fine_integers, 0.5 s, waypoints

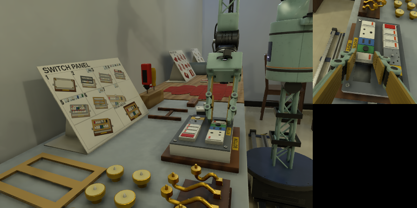R 345 844 82, -1 72 -69, 100 1 0, 43. Base. Camera 284 1505 304, 38 -89 -26, -92 -38 -5
34463,84383,8152,-17323,-17575,-7369,4349,0,0,0

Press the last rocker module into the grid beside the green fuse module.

34463,84383,8152,-17540,-17751,-7120,5376,3,1,0
